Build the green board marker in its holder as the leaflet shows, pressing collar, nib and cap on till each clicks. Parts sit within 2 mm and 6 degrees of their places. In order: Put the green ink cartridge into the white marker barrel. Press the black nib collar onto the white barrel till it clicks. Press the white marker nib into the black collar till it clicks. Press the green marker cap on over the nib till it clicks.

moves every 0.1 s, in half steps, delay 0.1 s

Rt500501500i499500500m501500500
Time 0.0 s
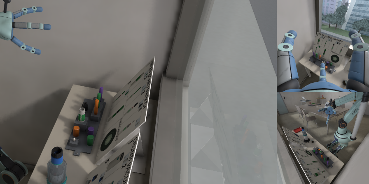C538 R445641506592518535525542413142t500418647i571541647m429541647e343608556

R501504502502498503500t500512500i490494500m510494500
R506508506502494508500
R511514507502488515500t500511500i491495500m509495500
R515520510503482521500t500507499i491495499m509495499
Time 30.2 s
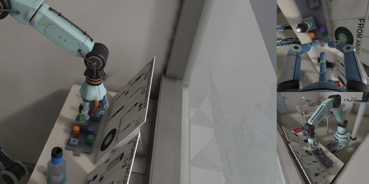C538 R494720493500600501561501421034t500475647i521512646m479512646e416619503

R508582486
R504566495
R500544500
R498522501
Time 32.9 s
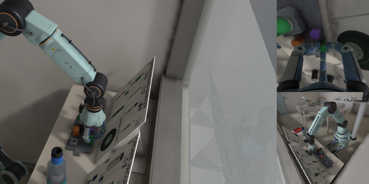C538 R495743491500600500562500421019t500484646i516508645m485509646e426628500

Rm522487486
Ri478489487
hold
R500498500
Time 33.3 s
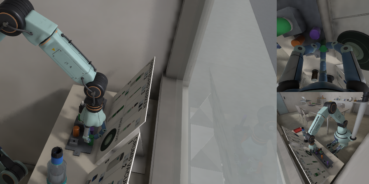C538 R495743491500600500562500421019t500484646i516509645m485509646e426628500

R500482500
R500462500
R500438500
R500418500
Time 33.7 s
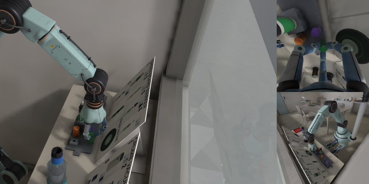C538 R495735491501600500562500421019t500484646i516509645m485509646e422625501

R500408500
R498404504
R493406516
R485416530
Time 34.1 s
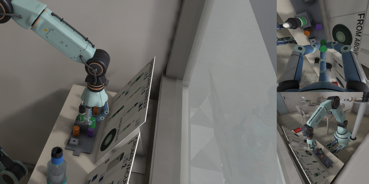C538 R494714492501600500562500421019t500484646i516509645m485509646e414618503

R471438551
R461464568
R459484574
R461496568
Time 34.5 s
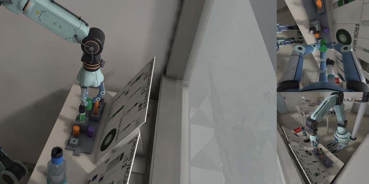C538 R487705506501600500562499421019t500484646i516509645m485509646e405611507

R474510547
R486518524t500518490m522486486
R496514509
hold
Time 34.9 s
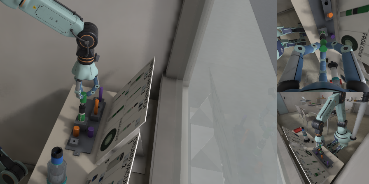C538 R483708513500600500562500421019t500484646i516509645m485509646e403610509

hold
hold
R497508499
R497516499
R498518501
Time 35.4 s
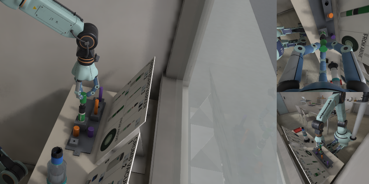C538 R483709513500600500562500421019t500484646i516509645m485509646e404610509

R500516500
R500516500
R500514500
hold
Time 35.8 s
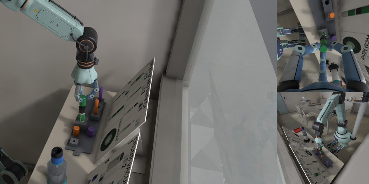C538 R483712513500600500562500421019t500484646i516509645m485509646e405611509

R500502500
hold
hold
R500508500
R500514500
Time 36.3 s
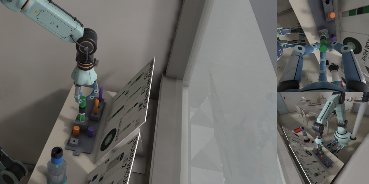C538 R483713513500600500562500421019t500484646i516509645m485509646e405611509

R500516500
R500516500
R498516501
R500518500
